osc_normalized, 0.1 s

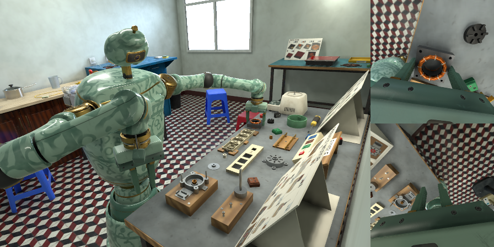R 433 -309 209, 1 -1 -100, -51 -86 1, 30. L 456 590 27, -2 0 -100, 100 5 -2, 78. Base. Camera 807 -653 581, -51 76 -39, 85 53 -8

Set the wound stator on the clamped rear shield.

[0.000, 0.000, 0.000, 0.000, 0.000, 0.000, 0.46, -0.003, -0.008, 0.056, 0.000, 0.000, 0.000, -0.23, 0.000, 0.000, 0.000]
